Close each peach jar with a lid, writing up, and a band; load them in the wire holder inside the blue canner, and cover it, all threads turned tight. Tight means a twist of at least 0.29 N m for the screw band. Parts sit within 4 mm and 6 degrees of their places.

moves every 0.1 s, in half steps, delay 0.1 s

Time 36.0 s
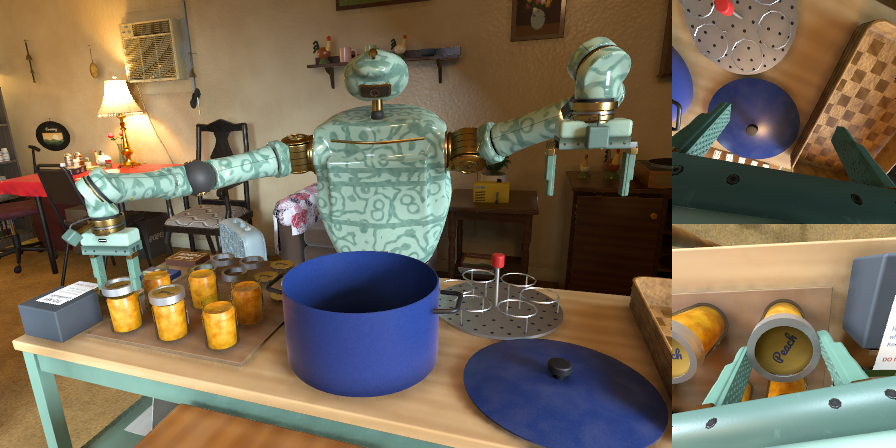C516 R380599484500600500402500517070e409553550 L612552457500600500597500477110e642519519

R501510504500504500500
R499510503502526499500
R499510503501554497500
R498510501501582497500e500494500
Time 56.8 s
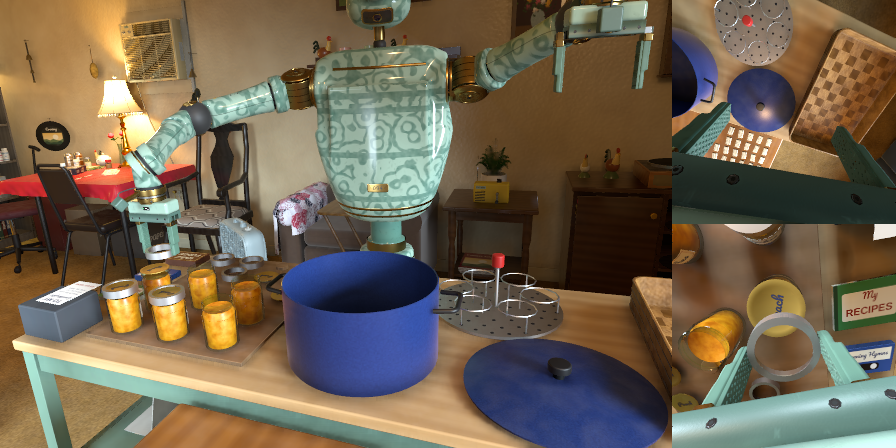C516 R392592515501600501404501529070e402517586 L612507457500600501597500477110e633473523

R492510473499492503500
R496512491499496503500
R497512499
R500508500
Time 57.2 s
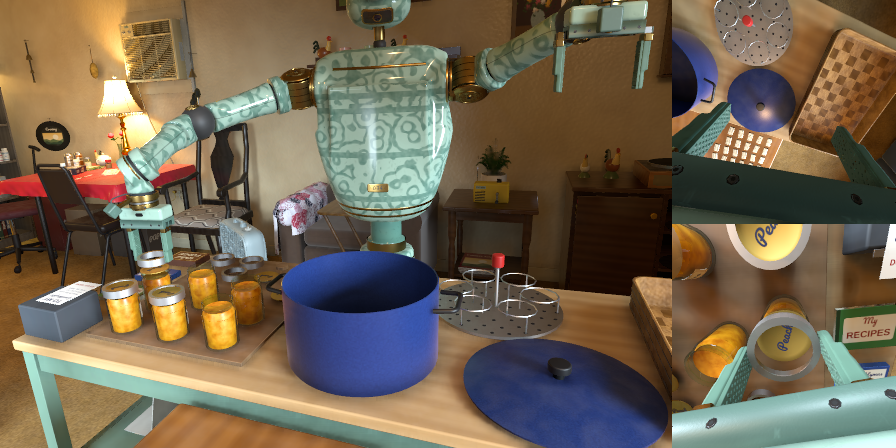C516 R390594509500600500403500523070e406520578 L612507457500600500597500477110e633473523

R501504502
hold
hold
R499500496507500497500
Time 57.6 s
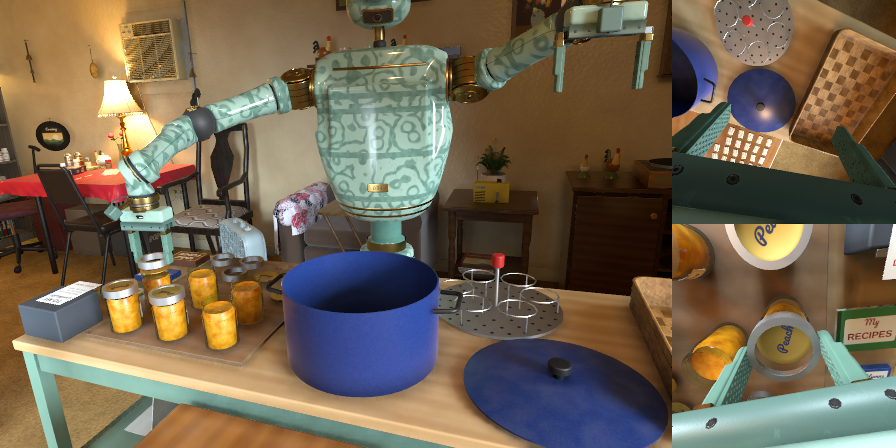C516 R391594509500600500403500523070e406520578 L612507457500600501597501477110e633473523

R498504494516500496500
R499506496518500496500
R501508502514500497500
R501506504508500499500
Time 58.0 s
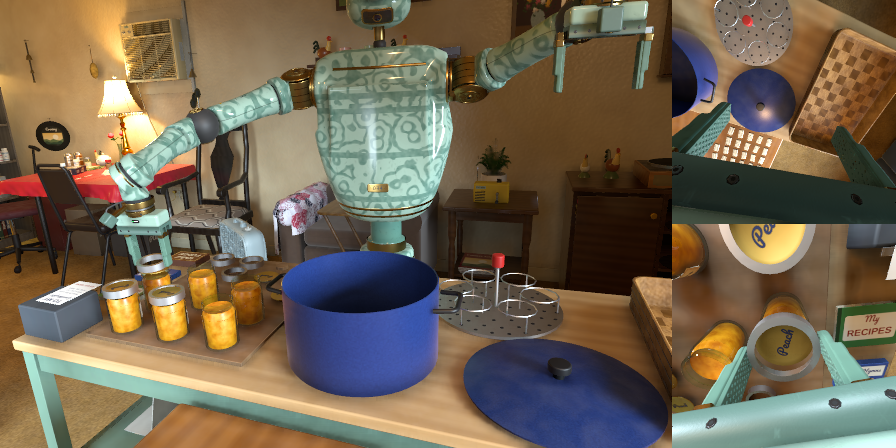C516 R390596508503599510403501523070e411522570 L612507457500600501597500477110e633473523

R500506504
R500506504
R501506504
R501506504494500502500
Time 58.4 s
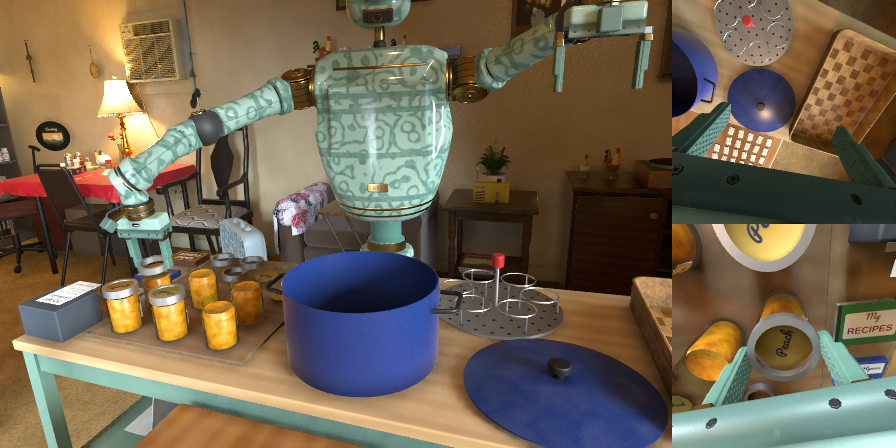C516 R390597509503599512403500523070e413523568 L612507457500600501597500477110e633473523

R501506502488500502500
R499504503482500503500
R500504500482500503500
R500502500488500502500e485492523
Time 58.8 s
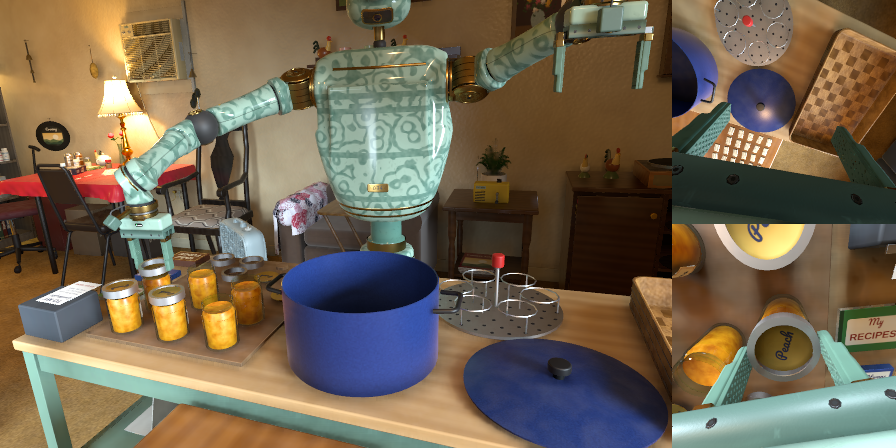C516 R390598509501600503403500523070e409523574 L612507457500600501597501477110e633473523

hold
hold
hold
R500504500
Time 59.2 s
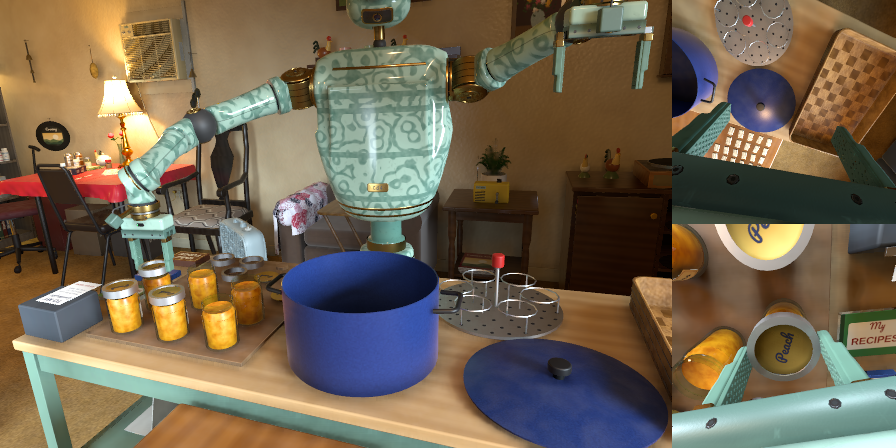C516 R390599509500600500403500523070e407522577 L612507457500600501597501477110e633473523

R500510500500506500500
R501512502500528500500
R500512500500554500500
R500512500502584499500
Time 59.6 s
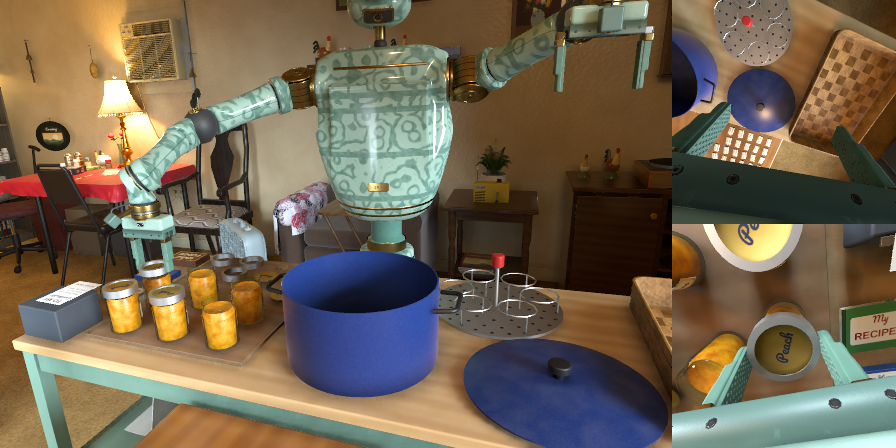C516 R390599509500600499407500536070e408522576 L612507457499600500597501477110e633473523

R500512500502606499500
R500512500500616500500
R500512500500620500500e500494496
R497512499499618498500e502492493
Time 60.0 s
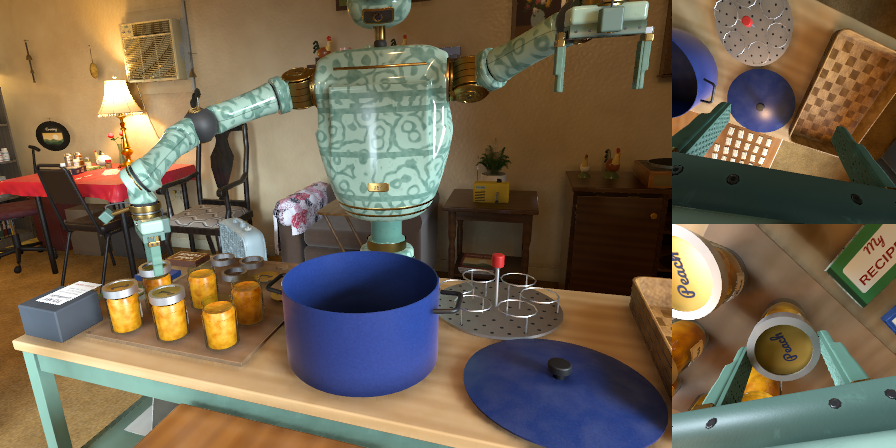C516 R391599509499600499457500590070e408522576 L612507457499600500597501477110e633473523

R497510499499618498500
R497512499499618498500
R500510500499620498500
R500510500500620500500
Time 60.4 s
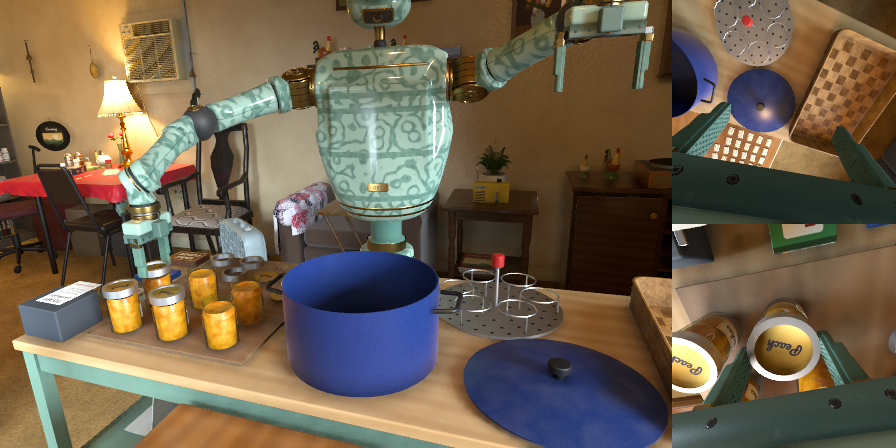C516 R390600509500600500540500592070e408520575 L612507457500600500597501477110e633473523

R498510501500620500500e500494496
R498510501500620500500e502492493
R498510501500620500500e502494495
R498510501500620500500e502496495
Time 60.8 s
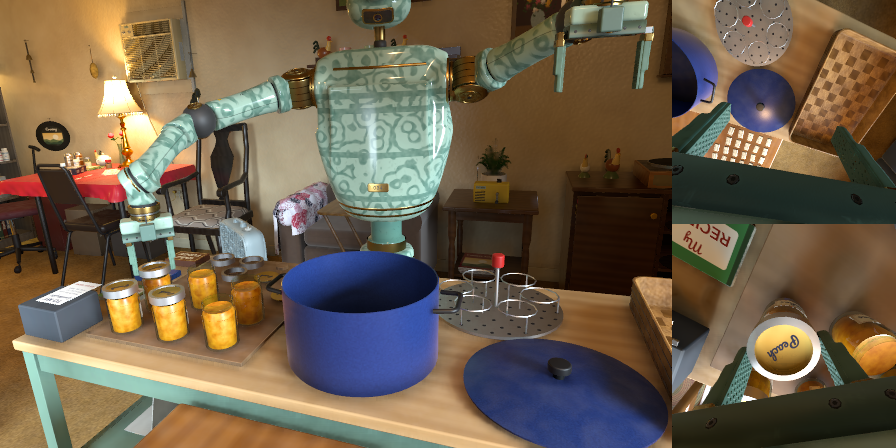C516 R390600509500600500596500528070e408519574 L612507457500600500597501477110e633473523

R499510503500618500500
R501510502500618500500
R501510502500618500500
R501510502500618500500
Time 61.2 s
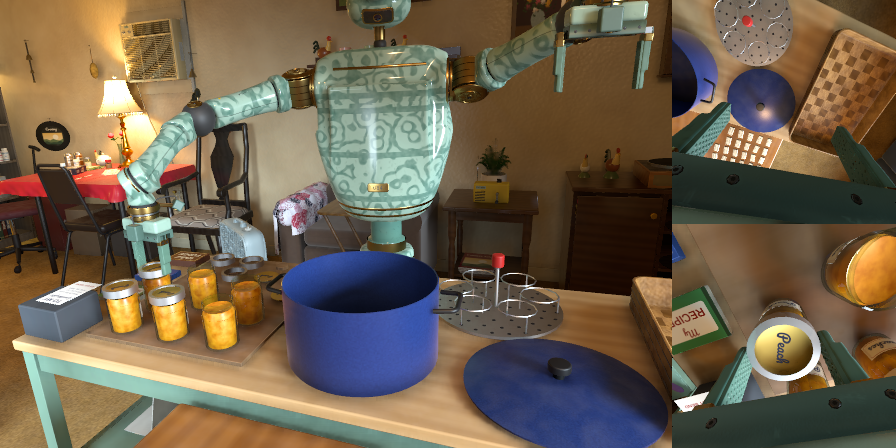C516 R390600509500600500583500445070e408517573 L612507457500600500597501477110e633473523

R501510502500618500500e502492493
R501510502500618500500e502490493
R501510502500620500500e502494495
R503510501499618498500e502496495
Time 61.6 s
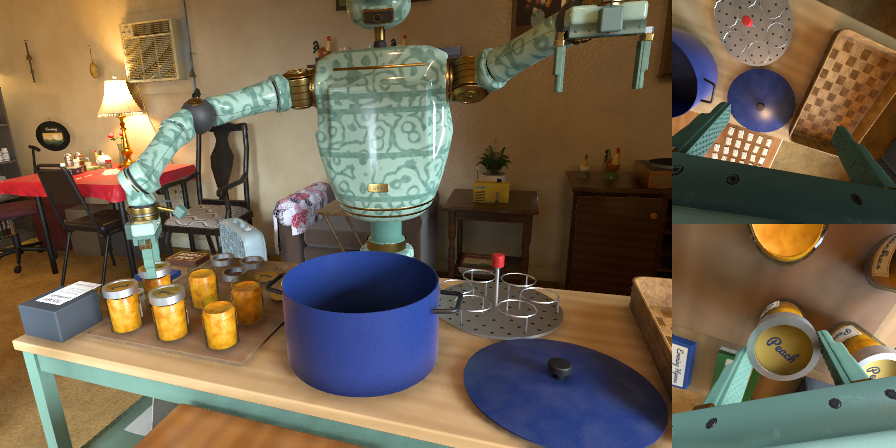C516 R390600509500600500512500401070e408515572 L612507457500600500597501477110e633474523

R503510501499614498500
R502506499500598500500
R502504499500574500500
R502502499498540501500
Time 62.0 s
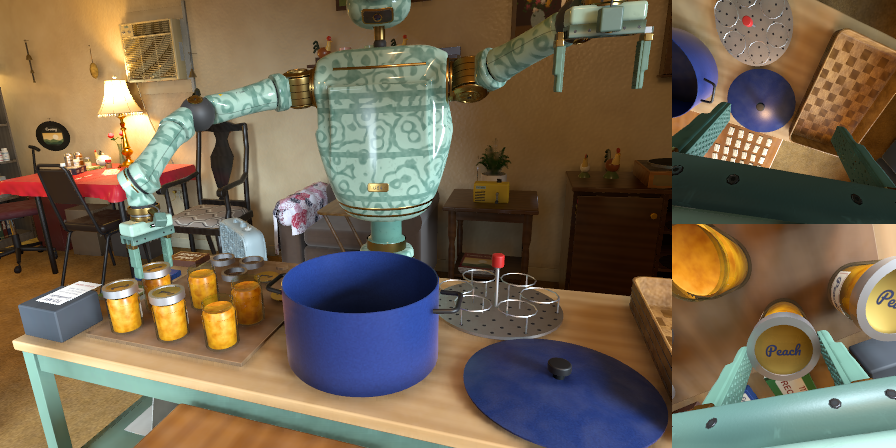C516 R390601509500600500441500420070e408514571 L612507457500600500597501477110e633473523

R500502500498516501500
hold
hold
R500502500500500500516
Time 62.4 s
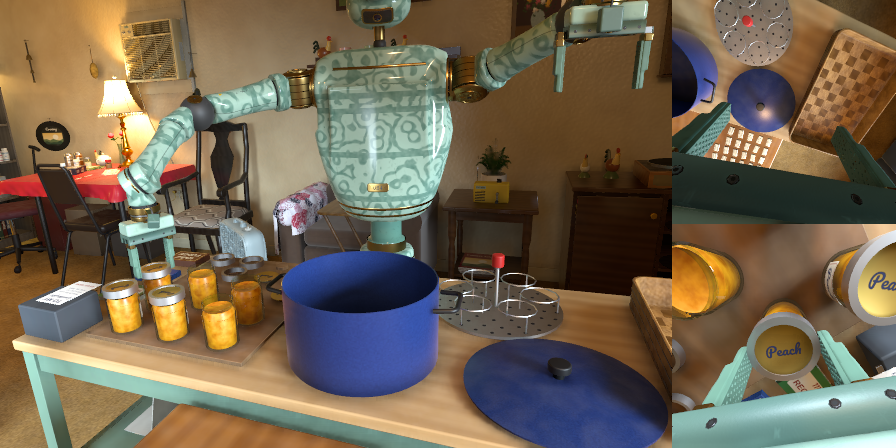C516 R390601509500600500431500427070e408513572 L612507457500600500597501477110e633473523

hold
hold
hold
R501494502498498501500
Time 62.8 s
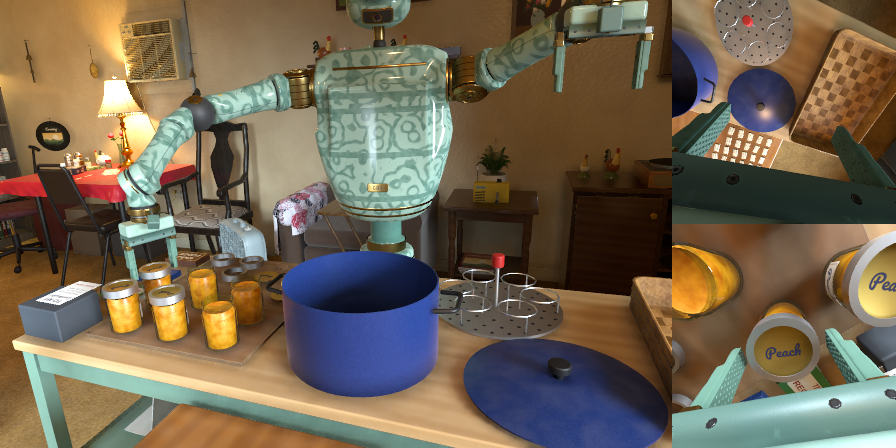C516 R390601509500600500431500427086e408514571 L612507457500600501597501477110e633473523

R503470503498490501500
R512446508500478500494
R545444524500446500500
R580456543500414500500e470462556
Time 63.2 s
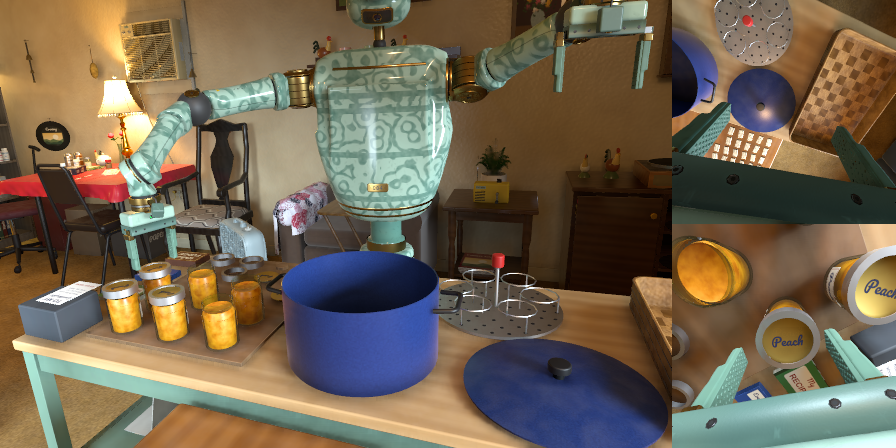C516 R392594510500600499441500419080e406510575 L612507457500600501597501477110e633473523

R602472556500396500500
R610484559502390499500
R610494559503390501500
R611500561502390499500
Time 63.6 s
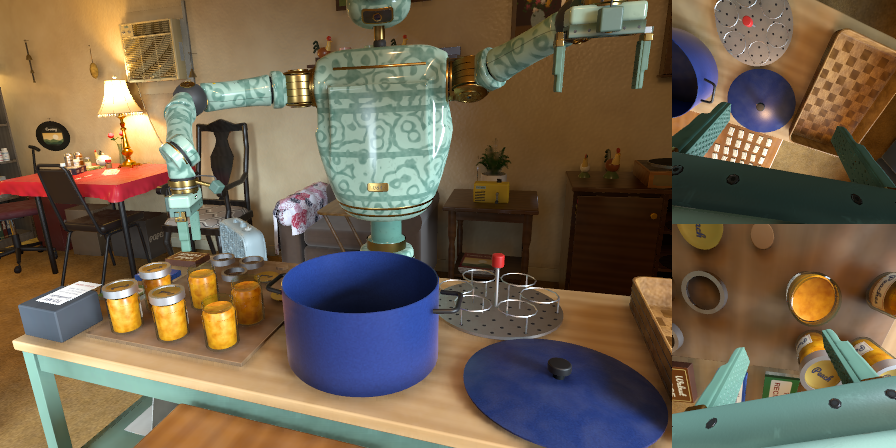C516 R413588522500600499513499401080e400504586 L612507457500600501597501477110e633473523

R613510562502390499500
R610520559502390499500
R605540557502388499500e506520483
R594558550502392499500e511524468
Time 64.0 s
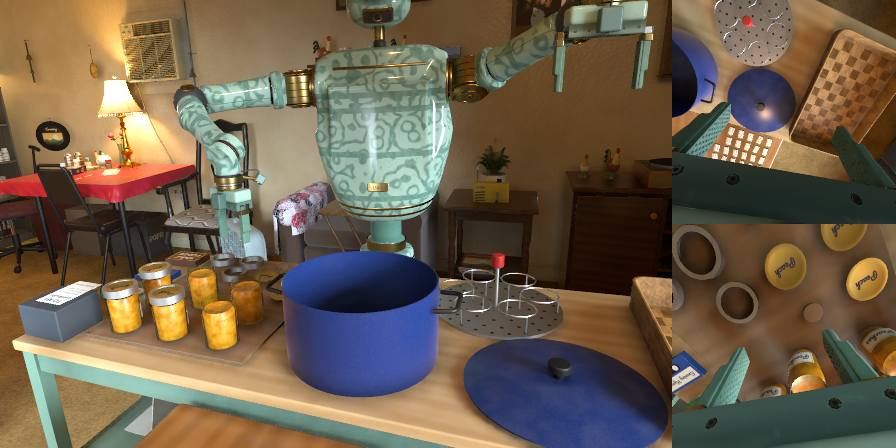C516 R437591535500600499581500442080e399506590 L612507457500600501597501477110e633473523

R570574540502402499500
R544578526500414500500
R522566513500438500500
R508544505500460500500
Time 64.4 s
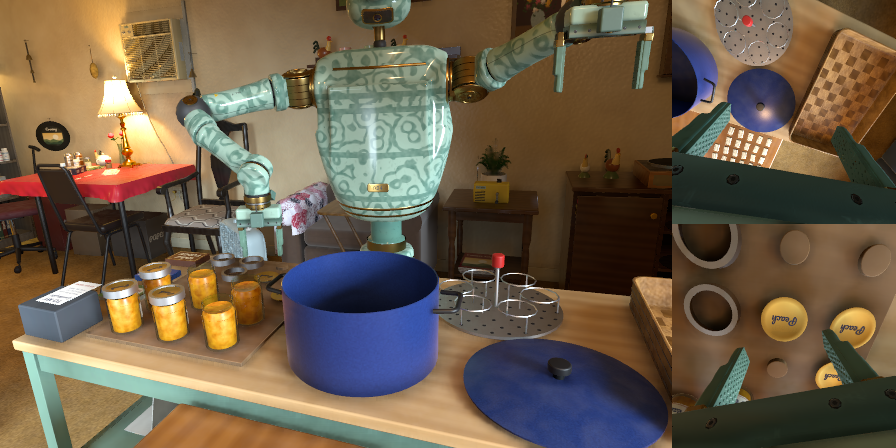C516 R450607542500600500600500507080e402513583 L612507457500600501597500477110e633473523

R501520502500482500500
hold
R501500502500500500500
hold
R501502502
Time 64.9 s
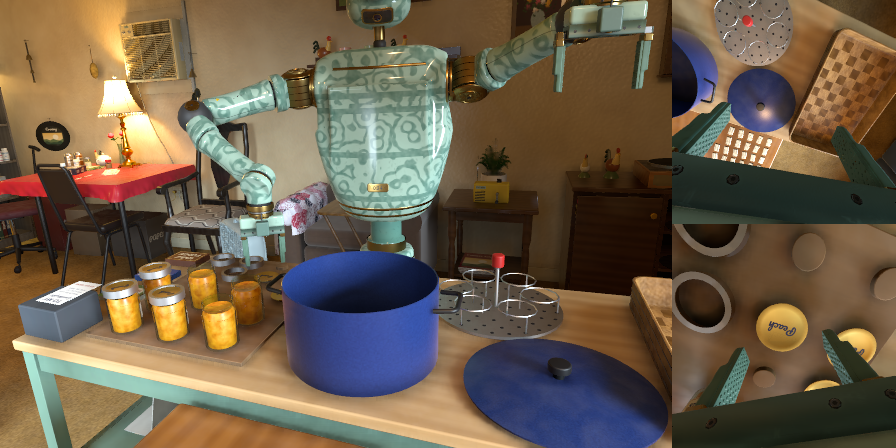C516 R450611542500600500598500519080e404517582 L612507457500600500597501477110e633473523

R498520505
R495538508
R496542506
R497534503
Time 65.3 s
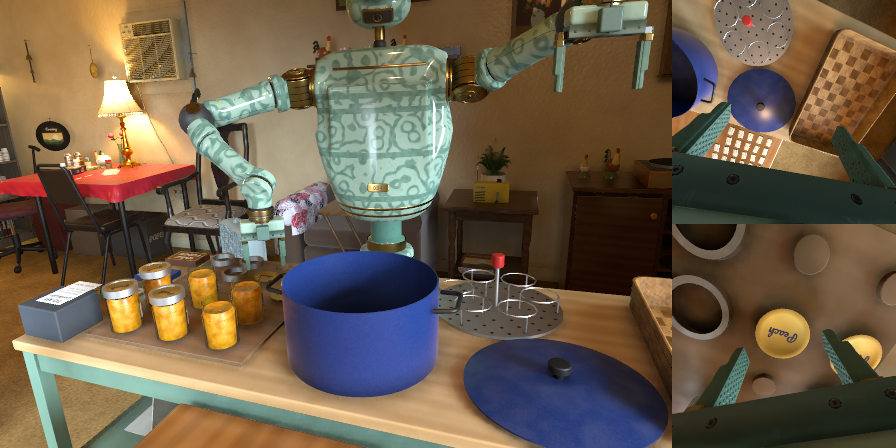C516 R450615543500600500598500519080e404519581 L612507457500600501597501477110e633473523

R501522502
R501516502
R500508500
R500504500500500500475
